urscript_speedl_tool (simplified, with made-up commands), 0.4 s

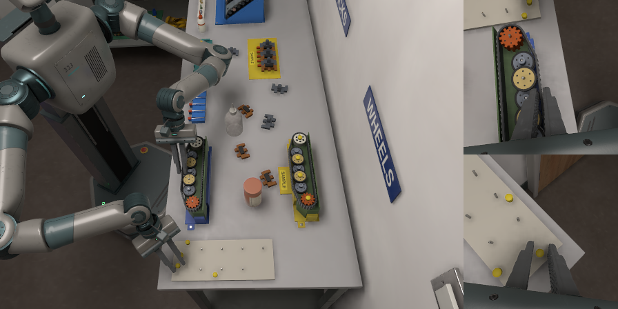R -239 1086 293, 28 90 -34, -78 0 -63, 25. L -234 1021 600, 0 91 -42, -100 0 0, 10. Base. Camera 1122, -5 84 54, 100 6 0

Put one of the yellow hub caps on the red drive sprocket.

right: speedl(in_tool([-0.003, 0.000, 0.008, 0.00, 0.00, 0.00]), a=5)
right: rq_move(206)
left: speedl(in_tool([0.000, 0.000, 0.000, 0.00, 0.00, 0.00]), a=5)
left: rq_move(235)
set_base([0.000, 0.000, 0.000])
